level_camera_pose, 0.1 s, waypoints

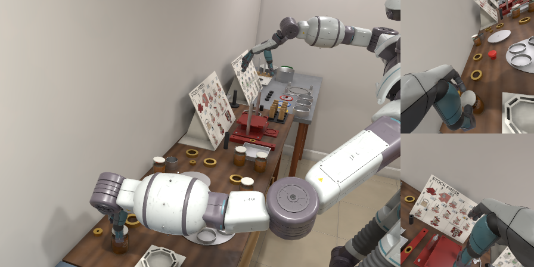R 326 524 1847, 0 100 0, -94 0 33, 119, tips 21 -14 152, 30 130 154, 6 130 155. L -195 784 911, 2 100 0, 27 0 -96, 24, tips 24 -27 134, 25 -88 135, 9 -55 79. Base. Camera 862, 3 43 90, 100 -7 0
R581631712500600500406500533119t500500500i500500500m500500500 L451696478502600500527500404024t500500500i500500500m500500500 B500500500

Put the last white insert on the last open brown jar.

R581631712500600500406500534119 L451693478500600500527500404026t500501500i500499500
